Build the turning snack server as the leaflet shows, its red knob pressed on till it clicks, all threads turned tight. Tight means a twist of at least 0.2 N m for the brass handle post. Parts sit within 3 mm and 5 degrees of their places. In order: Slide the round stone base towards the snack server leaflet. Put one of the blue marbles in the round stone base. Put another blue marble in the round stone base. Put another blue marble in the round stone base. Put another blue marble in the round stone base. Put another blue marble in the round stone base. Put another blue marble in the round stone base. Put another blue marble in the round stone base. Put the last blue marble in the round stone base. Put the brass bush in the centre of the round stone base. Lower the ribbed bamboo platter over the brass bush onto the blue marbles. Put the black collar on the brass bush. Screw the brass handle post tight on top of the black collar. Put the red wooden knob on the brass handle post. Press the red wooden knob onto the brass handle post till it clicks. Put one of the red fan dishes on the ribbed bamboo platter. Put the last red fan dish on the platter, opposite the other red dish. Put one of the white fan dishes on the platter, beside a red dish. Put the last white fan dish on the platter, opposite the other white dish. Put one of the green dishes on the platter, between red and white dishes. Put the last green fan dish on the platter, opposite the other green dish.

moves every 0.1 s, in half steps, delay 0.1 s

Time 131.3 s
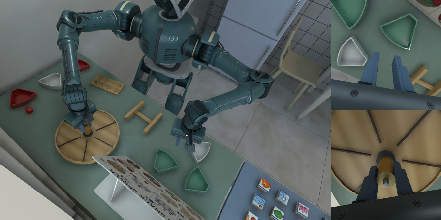C553 R443689361500600501574500567026e425616431 L542672338500600500404500528024e605620379

hold
hold
R502500499499500498510
R502500499499500498509
hold
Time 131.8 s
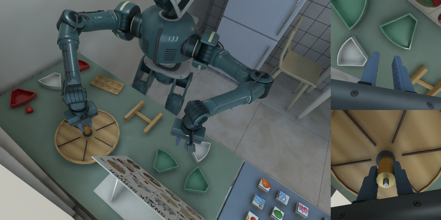C553 R443689361500600501580500561035e425616431 L542672338500600500404500528024e605620379

hold
R498500501498496501500
R498500501498464501500e498498501
R500500500500422500500
R500500500500396500500
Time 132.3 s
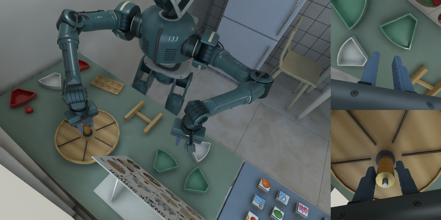C553 R443689361500600500560500580035e424616431 L542672338500600500404500528024e605620379

R498500501500390500500e490514501
R500500500500390500500
R500500500500390500500
R500502500500390500500e494512500
R500500500498390501500
